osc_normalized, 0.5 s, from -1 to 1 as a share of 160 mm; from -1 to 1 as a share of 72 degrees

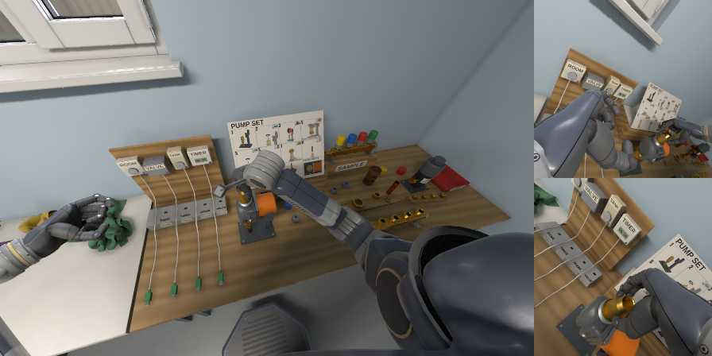R 475 -33 303, 1 1 -100, 96 29 2, 29, tips 13 24 124, 23 68 126, 6 68 126, -10 43 56, -22 42 51. L 413 290 400, 8 -95 -30, -100 -9 0, 30, tips 16 -16 107, 16 -78 107, 6 -44 74, -10 -40 66, -22 -39 59. Base. Head -14 49. Camera 109 -18 787, 64 -16 -75, -25 -97 0

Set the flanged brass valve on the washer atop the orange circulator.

[0.000, 0.000, 0.000, 0.000, 0.000, 0.000, 0.14, -0.012, -0.213, 0.057, 0.012, 0.148, 0.033, 0.001, 0.121, 0.028, 0.001, 0.001, 0.007, 0.000, 0.000, 0.000, 0.000, 0.000, 0.000, 0.000, 0.000, 0.000, 0.37, 0.000, 0.000, 0.000, 0.000, 0.000, 0.000, 0.000, 0.000, 0.000, 0.000, 0.000, 0.000, 0.000, 0.000, 0.000, 0.000, 0.000, 0.000, 0.000, 0.000]
